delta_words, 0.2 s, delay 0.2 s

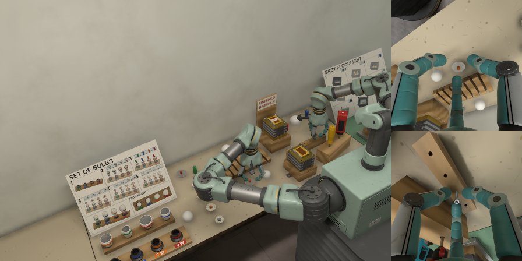R 471 1275 1437, 0 100 0, 56 0 83, 21, tips 0 -19 147, 16 9 146, -16 9 146. L 106 1195 1114, 0 100 0, -90 0 -44, 38, tips 0 27 147, 23 -14 147, -24 -13 147. Base. Camera 1344, -7 63 77, 99 12 0

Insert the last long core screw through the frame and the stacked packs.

R right 0 close 11t500507500i495497500m505497500 L right 0t500500500i500500500m500500500 B500500500
